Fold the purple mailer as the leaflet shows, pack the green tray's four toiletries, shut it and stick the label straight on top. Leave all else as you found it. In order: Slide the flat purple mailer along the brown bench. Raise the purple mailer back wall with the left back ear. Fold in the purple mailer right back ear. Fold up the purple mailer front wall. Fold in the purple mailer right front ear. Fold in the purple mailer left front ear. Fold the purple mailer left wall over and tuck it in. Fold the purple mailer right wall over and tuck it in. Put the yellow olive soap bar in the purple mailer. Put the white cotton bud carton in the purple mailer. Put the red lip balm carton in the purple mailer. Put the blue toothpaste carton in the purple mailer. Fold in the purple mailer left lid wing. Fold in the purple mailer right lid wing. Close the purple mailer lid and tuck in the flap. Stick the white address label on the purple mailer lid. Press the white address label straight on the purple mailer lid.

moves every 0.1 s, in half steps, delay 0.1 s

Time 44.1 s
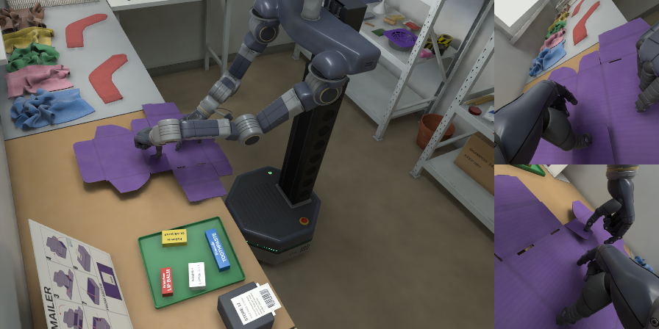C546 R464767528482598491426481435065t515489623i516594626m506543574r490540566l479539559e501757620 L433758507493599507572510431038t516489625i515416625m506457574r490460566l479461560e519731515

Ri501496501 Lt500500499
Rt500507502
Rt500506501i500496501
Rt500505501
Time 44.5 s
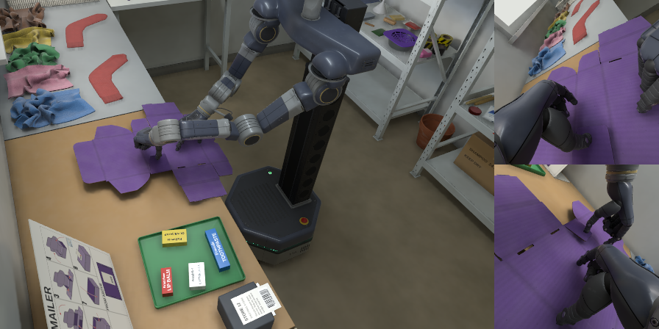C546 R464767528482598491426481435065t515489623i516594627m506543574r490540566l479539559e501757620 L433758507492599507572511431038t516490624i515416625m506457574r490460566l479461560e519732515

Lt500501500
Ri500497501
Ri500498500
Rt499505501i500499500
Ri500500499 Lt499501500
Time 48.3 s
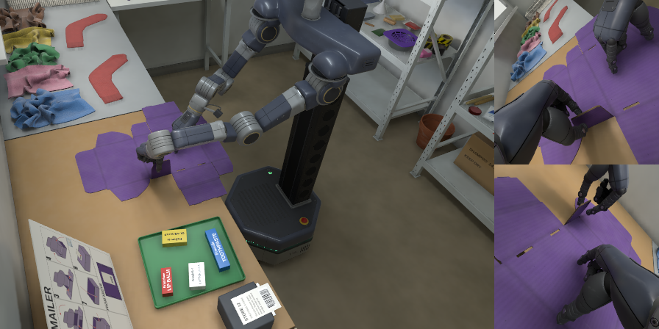C546 R463767527504600500425503434065t515490624i515596626m506543574r490540566l479539559e492752613 L441757489500600500552500415006t515471624i516444626m506457574r490460566l479461560e516718501

L506500494t500495500i501505499
Lt500495500
Lt500495500i500501500
Lt501493498i501507498
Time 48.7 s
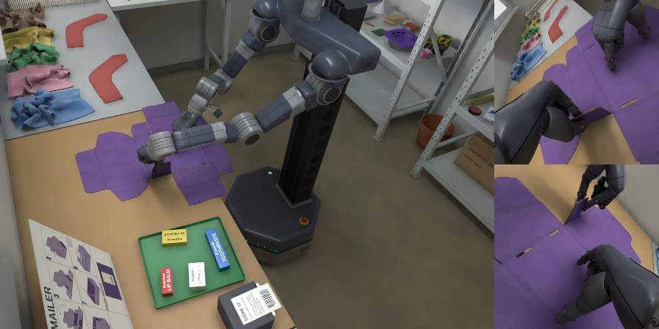C546 R463767527504600500425503434065t515490624i515595626m506543574r490540566l479539559e492752613 L442757488500600500552500415000t515466625i517451625m506457574r490460566l479461560e516719500

Lt502482493i503519491m500500497r500500498l500500498
L500500500t504472487i506530483r500500497l501500497
Lt504469485i506531481m500500497r500500497
Lt504468485m500500497r500500497l501499497
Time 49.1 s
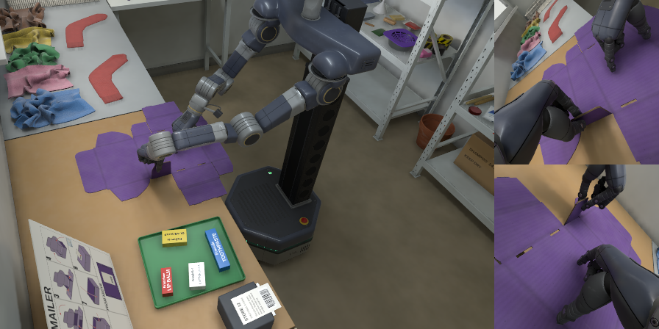C546 R463767527504600500425503434065t515490624i515595626m506543574r490540566l479539559e492752613 L441757488501600500552500415000t515464624i518453624m506456571r490460564l479461557e516719500

Lm500500497r500500497
Lm500500497r500500497l500500498
Lm500500497r500500497l500500498
hold
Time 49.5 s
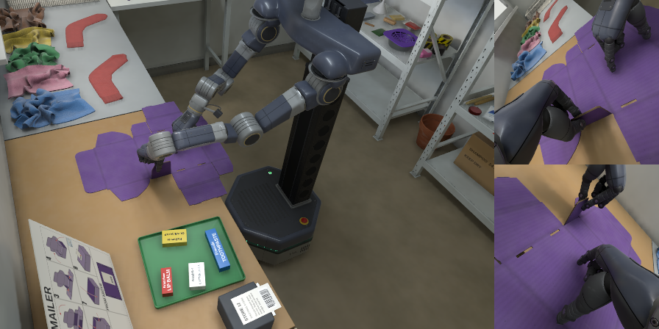C546 R463767527504600500425503434065t515490624i515595626m506543574r490540566l479539559e492752613 L441757488500600500552500415000t515464624i518453624m506456567r490460559l479460554e516719500

Lm500500497r500499497l500499498
hold
hold
Lm500499498r499499499l500499499
hold
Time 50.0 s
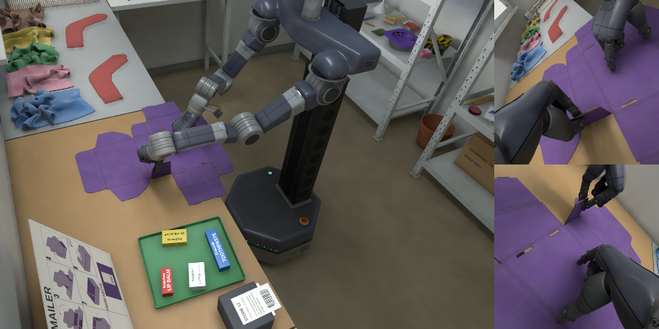C546 R463767527504600500425503434065t515490624i515595626m506543574r490540566l479539559e492752613 L441757488500600500552500415000t515464624i518453624m506455563r490458556l478458551e516719500

hold
Lr500498499
hold
hold
hold
hold
hold
hold
Ri501501500
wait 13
R501522502512500485500e482486490
R498524501515500478500 L503498501
R501528502514500481500 L512490504
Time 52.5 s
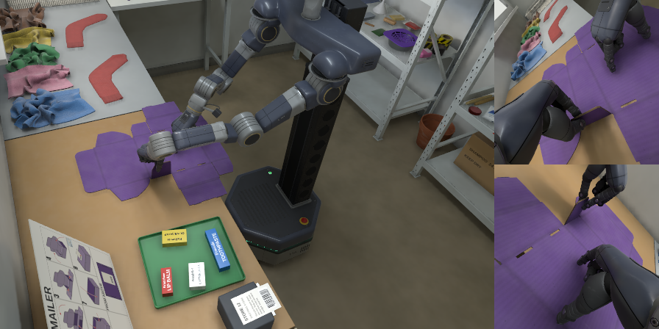C546 R463766527508600502425507434064t515490624i515595626m506543574r490540566l479539559e489749612 L442757488500600500552500415000t515464624i518453624m506455563r490457556l478458551e516719500

L524482511t505468485i506530482
Ri501503500 L530480514499500503500
R505532504 L531484515497500507500
Ri501504499 L531488515493502514500e521552532
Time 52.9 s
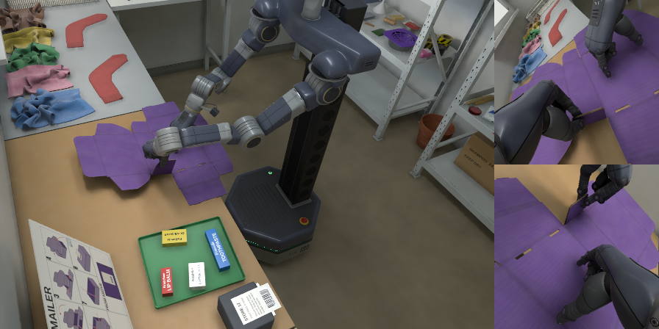C546 R463766527509600502425508434064t515490624i515593627m506543574r490540566l479539559e489749612 L447753490497600498553500415000t514463624i517452625m506455563r490457556l478458551e519727504

Ri501505498 L531492515488502522500
Ri502507498 L533496517485500531500
Ri502507498 L535500518482500535500t507469485
L534502516482500535500
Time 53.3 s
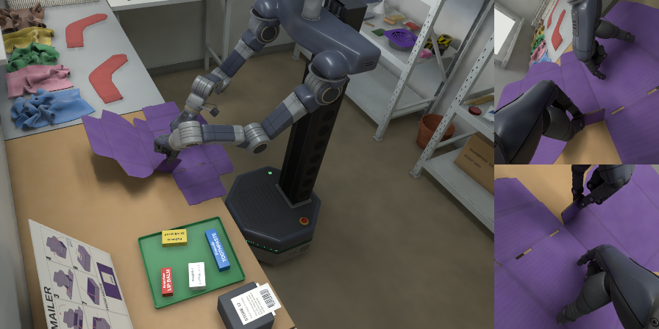C546 R463766527509600502425508434064t515490624i515595626m506543574r490540566l479539559e489749612 L453752494471594485552503415000t514463624i517452624m506455563r490457556l478458551e529742512

Ri502506499 L530506514485502531500
Ri502503500 L527508511490502521500
Ri502502501 L524508511495500508500
L521508510503500491500
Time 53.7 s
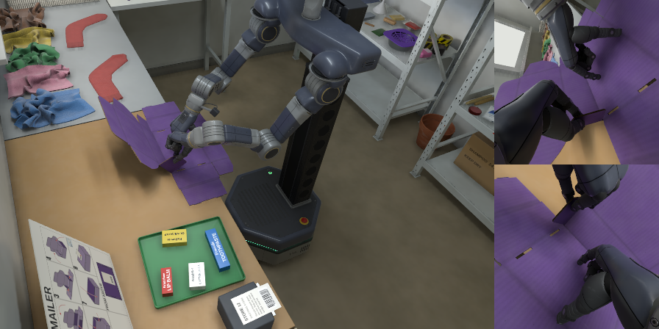C546 R463766527509600502425508434064t515490624i515594627m506543574r490540566l479539559e489749612 L458753496458589479552504414000t514463624i517452625m506455563r490457556l478458551e539751517

Ri502503500 L518510510511500476500
L517512508517500467500
Ri501505499 L518516510520502461500
L517518508520502461500t509469485
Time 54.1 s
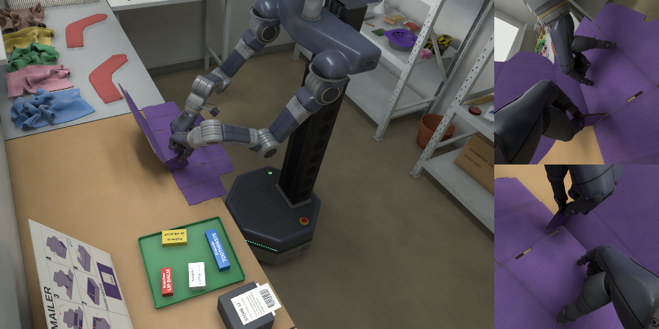C546 R463766527509600502425508434064t515490624i515594627m506543574r490540566l479539559e489749612 L462755498480598491552502415000t513463624i517452624m506455563r490457556l478458551e534747515

Ri501506498 L513518506516500466500
Ri502507498 L509516503511500473500
Ri502507498 L507516503508500483500
L504518502505500490500
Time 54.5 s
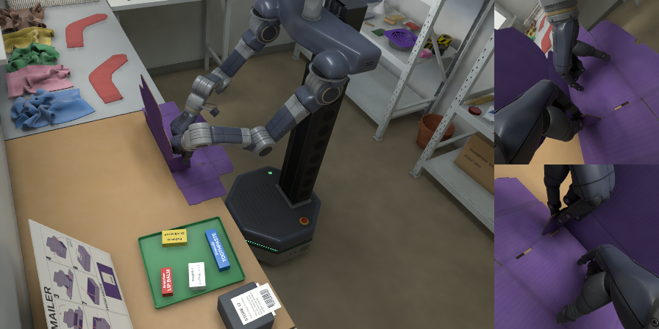C546 R463766527509600502425508434065t515490624i515595626m506543574r490540566l479539559e489749612 L464757499495600498553501415000t513463624i517452624m506455563r490457556l478458551e531744513

L503520501
hold
Ri502504499
hold
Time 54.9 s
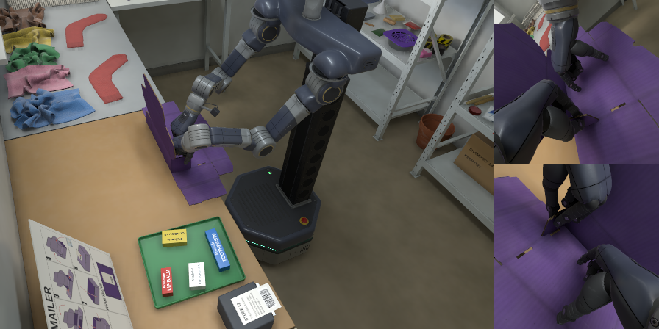C546 R463766527509600502425508434065t515490624i515596625m506543574r490540566l479539559e489749612 L465758499495600498552500415000t513463624i517452624m506455563r490457556l478458551e531744513

Ri502503500
Ri502500501
Ri502500501
Lt510469485i506529482
hold
L499518498
L499528498
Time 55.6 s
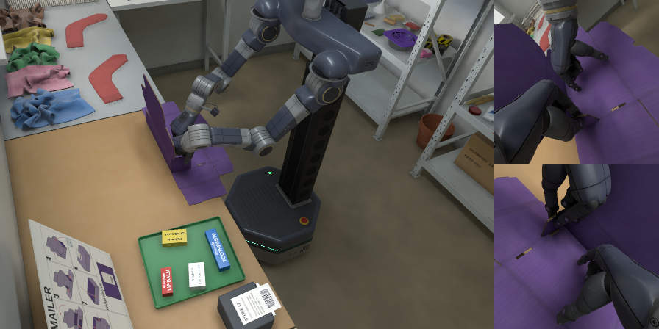C546 R463766527509600502425508434065t515490624i515595626m506543574r490540566l479539559e489749612 L465758499495600498552501415000t514463624i517452624m506455563r490457556l478458551e531744513

L499538498
Ri502500500 Lt505470486i507531481
hold
L498534497
hold
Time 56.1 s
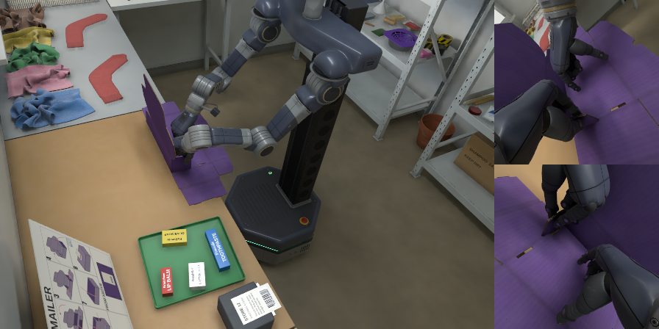C546 R463766527509600502425508434065t515490624i516596626m506543574r490540566l479539559e489749612 L465759500494600497553501415000t513464624i517453624m506455563r490457556l478458551e531745513

Ri502498501
Ri502497501
L498534497
L498536497
Ri502497501
hold
Ri501496501
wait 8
Ri502497501
hold
hold
R501506502t500505501i501496501
R502482503t500507501i500496500
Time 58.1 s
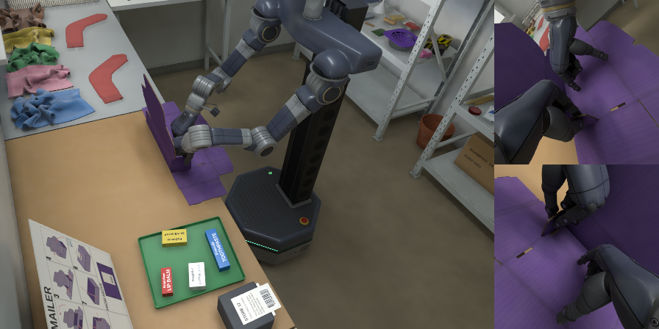C546 R464766528511599504425511434062t515493624i516595627m506543574r490540566l479539559e488749611 L465759500495600498552501415000t513464624i517453624m506455563r490457556l478458551e531745513

R495460510506494494500t500506500i499497499
R485450524500488500500t500504500i499501499
R470462549493478504500t500504500i500500499
R457480569487468509500t500504500i500497500
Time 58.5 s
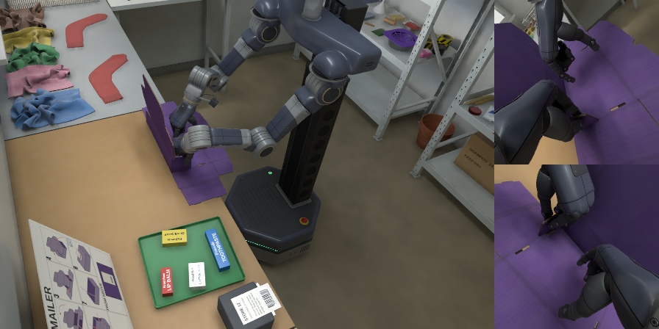C546 R459757536509600503434508425054t515499624i515593626m506543574r490540566l479539559e486747614 L465759500495600498552501415000t513464624i517453624m506455563r490457556l478458551e531745513

R444490587483460511500t500513501i500487501m500500498r500501498l500500498
R436492599480454513500t500503500i500497500m500500499r500501500l499500500e533522584
R432492604480450513500t500498500i500503500m500500501r500500501l500500501
R431494603480450513500i500507499m500500501
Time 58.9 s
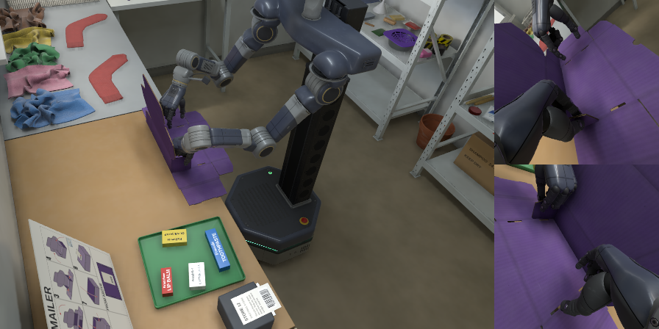C546 R445754557500599489463490407049t515503625i515590626m506543574r490540566l479539559e492752631 L465759500495600498552501415000t513464624i517453624m506455563r490457556l478458551e531745513

R429498596478452514500
R425504590479452511500
R417514574478454507500
R412522555478458503500
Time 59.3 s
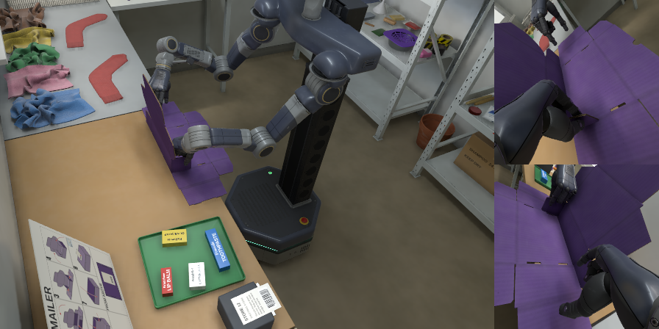C546 R431755573499597474494474404052t515501625i515592625m506543574r490540566l479539560e490749639 L465759500495600498552501415000t513464624i517453624m506455563r490457556l478458551e531745513

R417526538479466501500
R427524519484474501500
R444518491491484501500
R464512466
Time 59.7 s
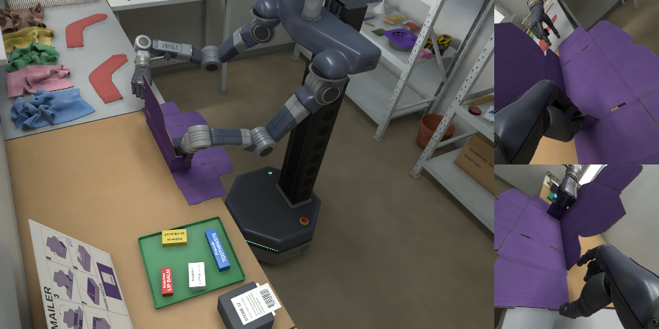C546 R414759577505592462514462408052t515501625i515592625m506543574r490540566l479539560e477738638 L465759500495600498553501415000t513464624i517454624m506455563r490457556l478458551e532745513

R492508455
R520504458
R542504477502506499500
R556504494503514501500e556550520
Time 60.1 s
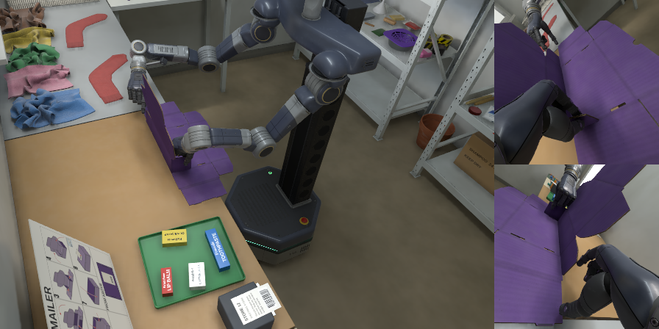C546 R418760570505593463512463408052t515501625i515592625m506543574r490540566l479539560e479740635 L465759500495600498552501415000t513464624i517454624m506455563r490457556l478458551e532745513

R565504501504522499500
R570502495507530500500
R569500481509536499500
R566498469509538499500
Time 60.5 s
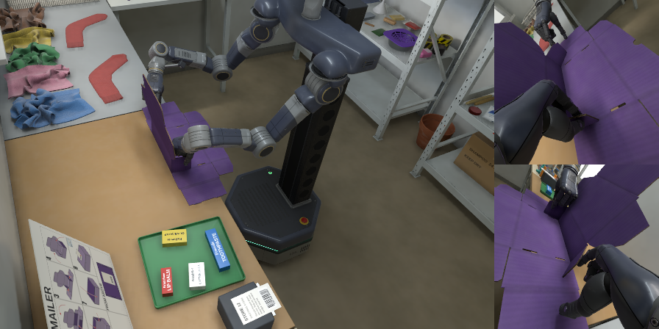C546 R434760569496595468488468406051t515501625i515591625m506543574r490540566l479539560e496753638 L465759500495600498553501415000t513464624i517454624m506455563r490457556l478458551e532745513

R560498456508542497500i500501500
R553498449508546497500
R543498441508550497500
R534500432508552497500i501503500
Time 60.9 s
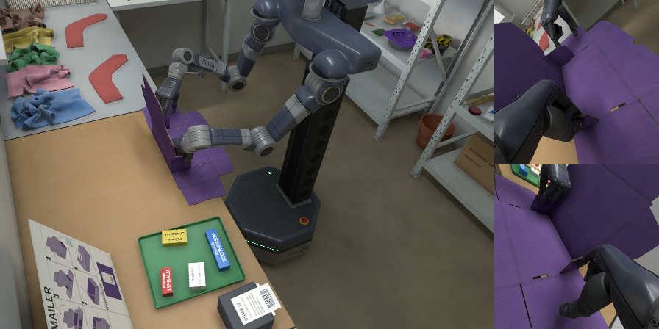C546 R444759561488596475459472413051t515501625i514590626m506543574r490540566l479539560e511760632 L465759500495600497553501415000t513464624i517454624m506455563r490457556l478458551e532745513

R521500429505552497500i502504500
R508498432503552498500
R500498445502544499500
R496498457502534499500
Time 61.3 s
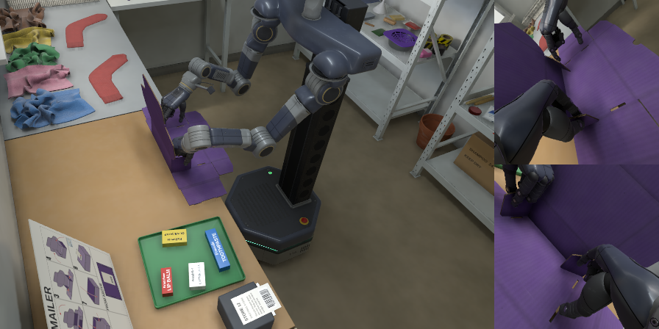C546 R447759546482597484427476436052t515501625i516593626m506543574r490540566l479539560e509760626 L465759500495600498552501415000t513464624i517454624m506455563r490457556l478458551e531745513

R495500477502520499500
R496502491
hold
Ri499501499
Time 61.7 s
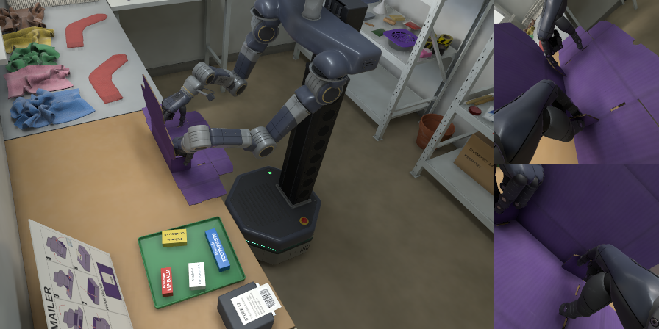C546 R447759545481597485424476440052t515501625i516593625m506543574r490540566l479539560e507759624 L465759500495600498552501415000t513464624i517454624m506455563r490457556l478458551e532745513

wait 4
Ri499501500
hold
R496504498
R493504497
hold
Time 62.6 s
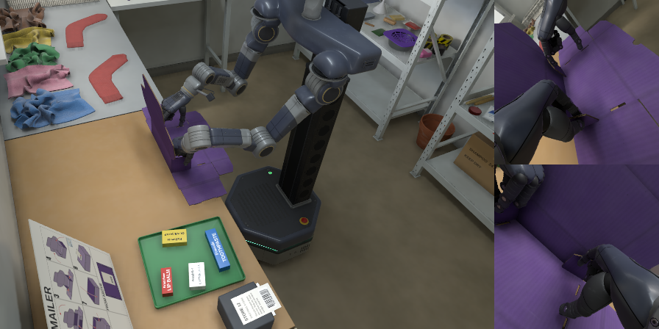C546 R446759545481597485424476440052t515501625i514593625m506543574r490540566l479539560e507759624 L465759500495600498552501415000t513464624i517454624m506455563r490457556l478458551e531745513

hold
hold
R518500505502488499500i501500501
R539496513502476499500
R559496517506466501500
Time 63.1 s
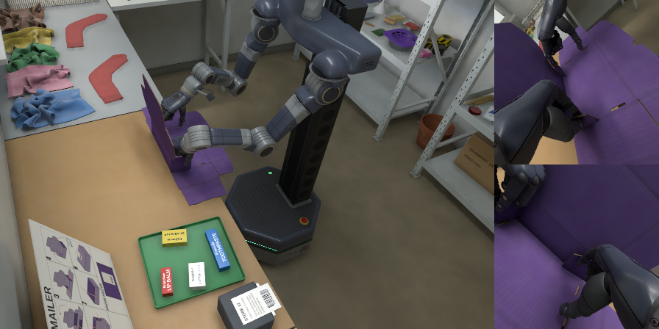C546 R449759546483597485427477435052t515501625i515593626m506543574r490540566l479539560e510760626 L465759500495600498552501415000t513464624i517454624m506455563r490457556l478458551e532745513

R572496515508458505500
R578500506510456512500
R577504500510456520500i500500499
R574506497511458524500
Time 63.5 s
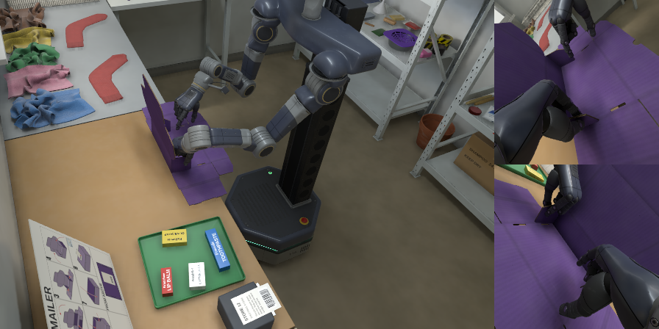C546 R467758549479597485456477413052t515501625i515593626m506543574r490540566l479539560e523763627 L465759500495600498552501415000t513464624i517454624m506455563r490457556l478458551e531745513

R572508493511458524500
R577514493511458524500
R581522492511458524500
R584534493511460524500e633476492
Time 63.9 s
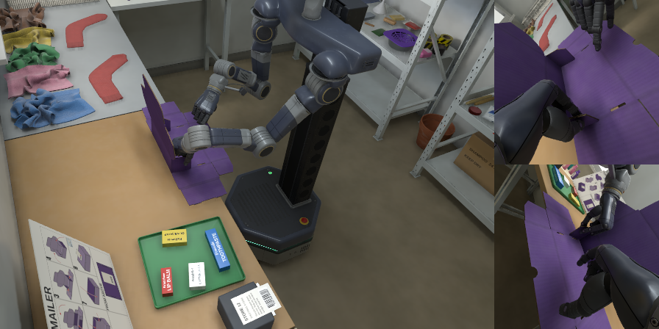C546 R484760548466592483490478403052t515501625i515593625m506543574r490540566l479539560e544763626 L465759500495600498552501415000t513464624i517454624m506455563r490457556l478458551e531745513

R583546491510464522500
R571546492506470517500
R552546495506476513500
R522550493504486507500
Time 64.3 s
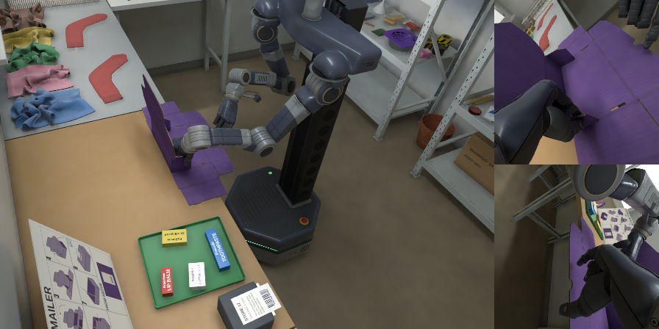C546 R498768546458588479513483402052t515501625i515593625m506543574r490540566l479539560e567755629 L465759500495600498552501415000t513464624i517454624m506455563r490457556l478458551e531745513

R498550489502494503500
R480534487
R472514487
R475494488
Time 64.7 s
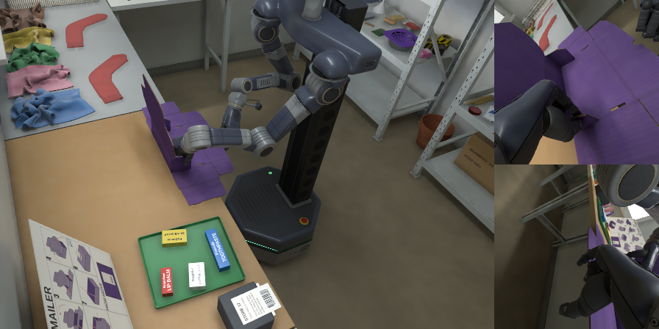C546 R497776544456587478518485403052t515501625i515593625m506543574r490540566l479539560e565756629 L465759500495600498552501415000t513464624i517454624m506455563r490457556l478458551e531745513

R485480491
R486468493501500497500i499500500
R483460492503500493500i498501500
R475454488505502490500i497502500
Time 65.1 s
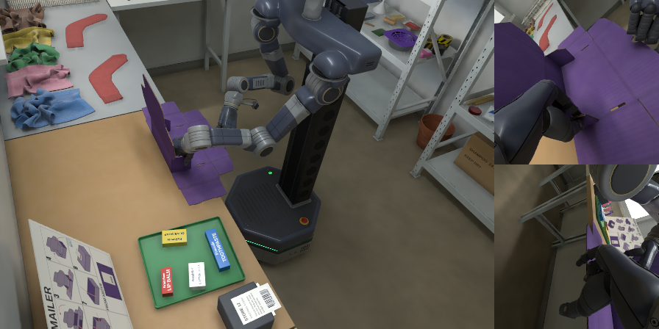C546 R495772543458588479519486403051t515501625i517590626m506543574r490540566l479539560e555760628 L465759500495600498552501415000t513464624i517454624m506455563r490457556l478458551e531745513

R469452485507504486500
R461456485508504483500i496505499
R455460482509504480500i496505499 L501534497
R449462476510504479500i496504499e335476481
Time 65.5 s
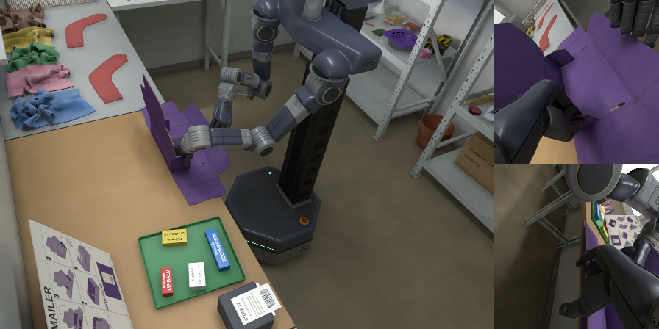C546 R490762541467593484518489402051t515501625i516591626m506543574r490540566l479539560e522763627 L464759500495600498553501415000t512464624i517454624m506455563r490457556l478458551e531745513

R441468472510502479500
R437478469509502477500i497502499
R434490469511504476500i497502499
R436500468509504480500
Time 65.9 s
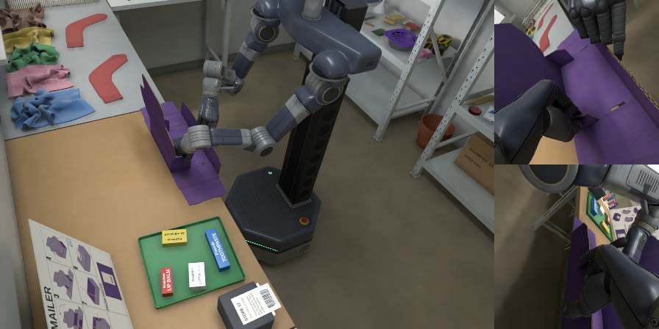C546 R478757535485599493516495401052t515501625i515592626m506543574r490540566l479539560e496755620 L464759500495600498553501415000t513464624i517454624m506455563r490457556l478458551e531745513

R441510472506502484500
R459512481503502491500
Ri498502499
R492504495
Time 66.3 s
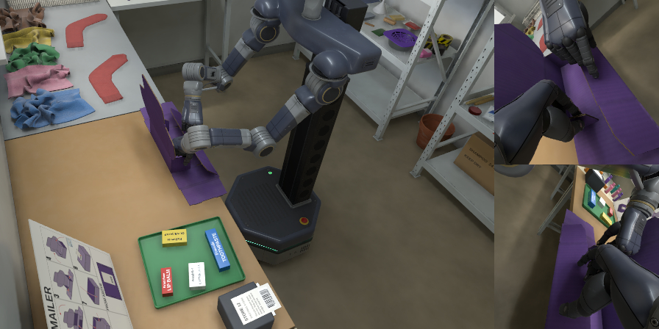C546 R471758531492600495516497401052t515501625i515592625m506543574r490540566l479539560e490751617 L464759500494600498553501415000t513464624i517454624m506455563r490457556l478458551e532745513

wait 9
Ri498503500
hold
hold
hold
hold
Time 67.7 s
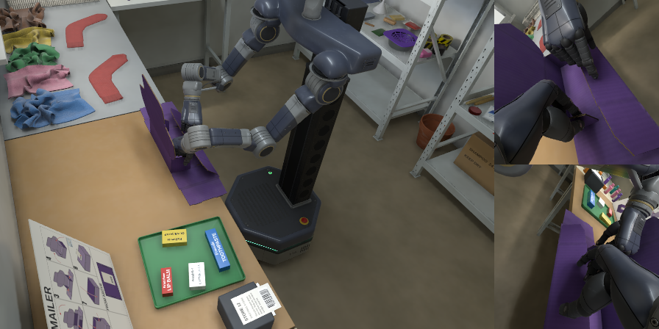C546 R471758531492600495516496401052t515501625i515592626m506543574r490540566l479539560e490751617 L464759500495600498553501415000t513464624i517454624m506455563r490457556l478458551e531745513

Ri498503499e505504492
Re515510483
Ri498503499e522512476
Re527512475
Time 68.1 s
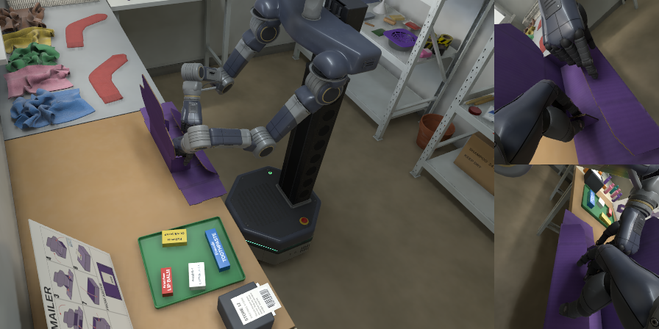C546 R470758531492600495516496401052t515501625i515592625m506543574r490540566l479539560e493753614 L464759500495600498553501415000t513464624i517454624m506455563r490457556l478458551e531745513

R496506498t500497500i498507499e527510475
R510500512501504504500t500490499i498511499e534516494
R531494532497506509500i498512498
R551498555491512515500i499512496
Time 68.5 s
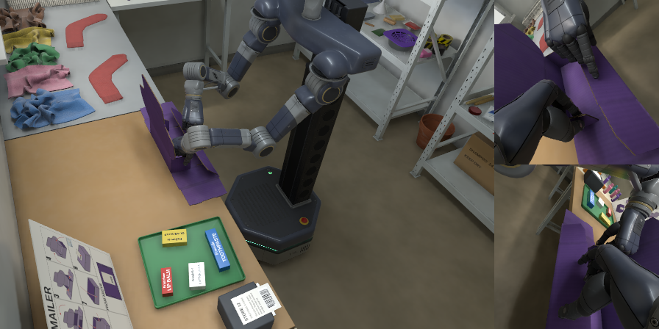C546 R473757534489599493514495401065t515493624i514602624m506543574r490540566l479539560e501756613 L464759500495600498552501415000t513464624i517454624m506455563r490457556l478458551e531745513

R561506575486520519500i500507497
R556512578485524517500i500503498
R544516571485526514500i501497502
R532520570487526513500i501494503
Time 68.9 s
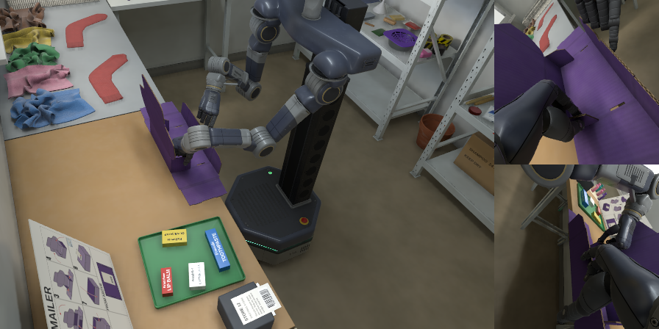C546 R485759552473595484497483402069t515491624i514607623m506543574r490540566l479539560e533764626 L464759500495600498553501415000t513464624i517454624m506455563r490457556l478458551e531745513

R510520577487532509500i501494503
R488522584483538504500e660450525
R474526591480544499500e642438510
R464530595480548499500e620434493
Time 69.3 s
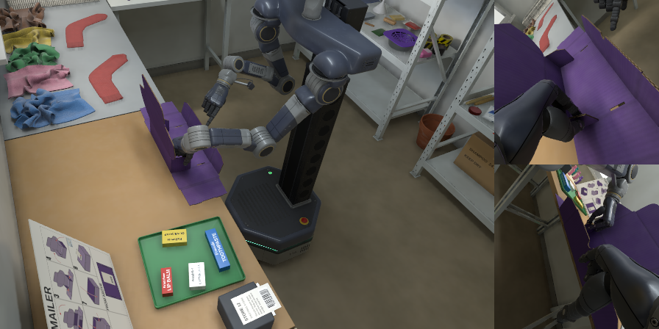C546 R483763569466592481473471408067t515491624i515602625m506543574r490540566l479539560e568754631 L464759500495600498553501415000t513464624i517454624m506455563r490457556l478458551e531745513

R461530587480546499500e584446483
R460532574484538498500e545468492
R457532559488532496500
R456532543491524497500
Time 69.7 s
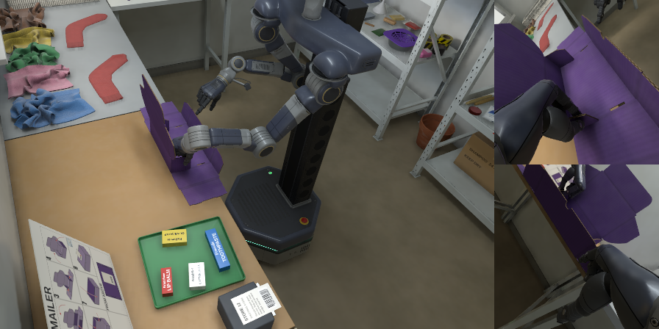C546 R474769586462590480447460425067t515491624i515602625m506543574r490540566l479539560e580746628 L464759500495600498552501415000t513464624i517454624m506455563r490457556l478458551e531745513

R459526522493516497500
R464516504
R478506495500504500500
hold
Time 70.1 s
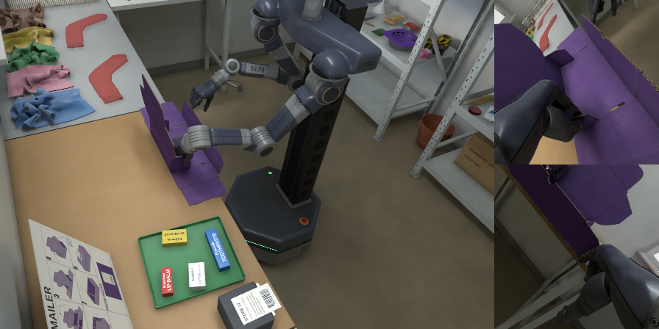C546 R467773589461590480441459431067t515491624i515602625m506543574r490540566l479539560e576749627 L464759500495600498553501415000t513464624i517454624m506455563r490457556l478458551e531745513

hold
hold
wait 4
R482496488497500495500t500507501i500495501
R463490476493500490500t500514501i500488501
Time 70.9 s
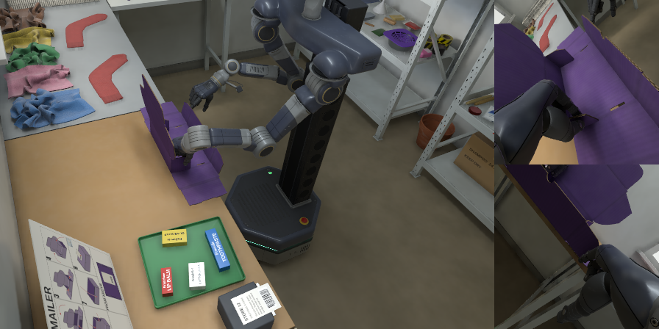C546 R467772588461590480440459431066t515491624i515602625m506543574r490540566l479539560e574751626 L464759500495600498553501415000t513464624i517454624m506455563r490457556l478458551e531745513

R455486472493500486500t500513500i500489500
R458482468491500482500t499510499i500491499
R462476460490500478500t499511499i500491499
R467470453491502472500t500513500i500489500
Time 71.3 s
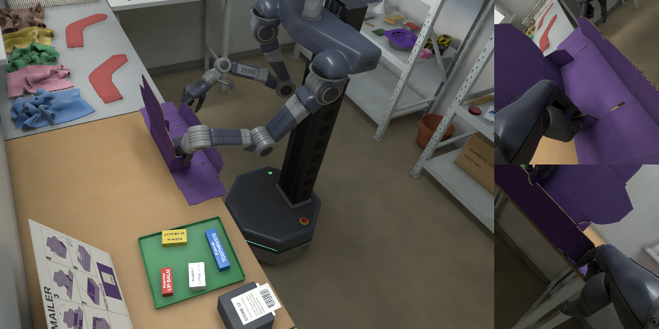C546 R458768581474593473435462434040t515509624i515584625m506543574r490540566l479539560e556760625 L464759500495600498553501415000t513464624i517454624m506455563r490457556l478458551e531745513

R479462442495504470500t500513500i500488500
R492456436499506469500t500510500i500488500
R507458438507510474500t500508500i500488500
R517464441515514478500t500508500i500495500
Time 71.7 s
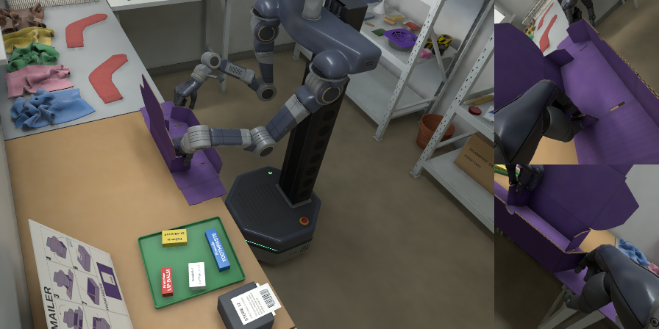C546 R457760568493596474425478437019t514522624i515569625m506543574r490540566l479539560e534764624 L464759500495600498553501415000t513464624i517454624m506455563r490457556l478458551e532745513

R520474446519514485500t500508500i500495500
R520482454520516490500t501502500i501494499r500500499l500500499
R520492461517516494500t501509497i502486496m500500497r500500497l500500498
R521498462515514497500t504518494i503480493l501500497
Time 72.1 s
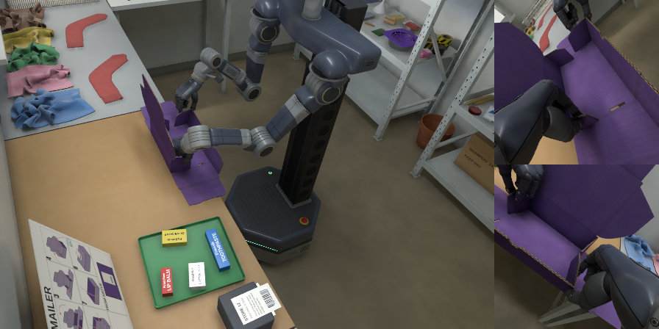C546 R461755561499599486418491444013t511525624i515563625m506543574r490540566l479539559e519763620 L464759499495600497553501415000t512465624i518455624m506455563r490457556l478458551e532745513

R520502465513512498500t506521494i503482493m500500497r500500497
R519504471510510501500t508519495i502487495m500500497r500500497l501501497 L501534502
R519506474508510502500i501493498m500500497r500500497
R519506474507508503500t508511498i500500501m500500497r500500497l500500498
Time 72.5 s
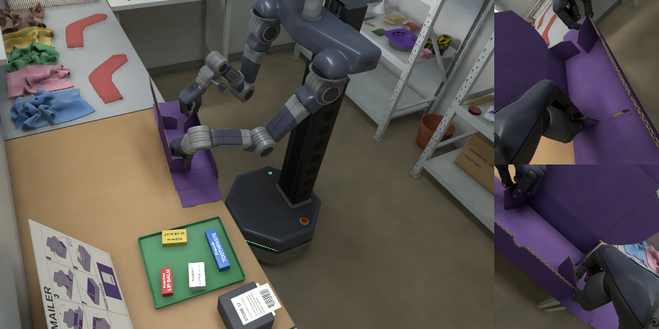C546 R466755556498600497412497453000t507534621i518546620m507543569r490540561l479540555e515762617 L464760498494600496553500415000t511468624i518458622m506455563r490457556l478458551e532745513

R510506475504504502500t509509499i500503501m500500497r500500497l500500498 L502532506i505525484
R500506481t509506500i499507502m500500497l500500498 L502534506
R495504484t509504501i498509503m500500497r500501497l500501498
R492504484t510503501i498508503 L504534507
